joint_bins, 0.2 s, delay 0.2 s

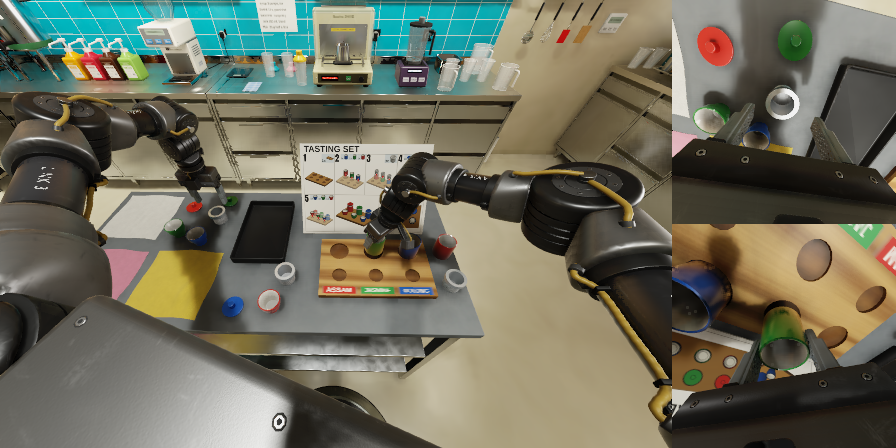R joints 89 -5 -109 68 -58 2 106, 578 65 79, 13 21 -97, -86 51 0, 57. L joints 99 54 -128 55 -67 22 110, 531 626 108, 0 -1 -100, 28 -96 1, 80. Torso joints 839. Base. Head 20 49. Camera 124 27 652, 62 23 -75, 34 -94 0

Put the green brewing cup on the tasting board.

128 128 128 128 128 128 128 124 128 128 128 128 128 128 128 185 128 128 128 128 128 128
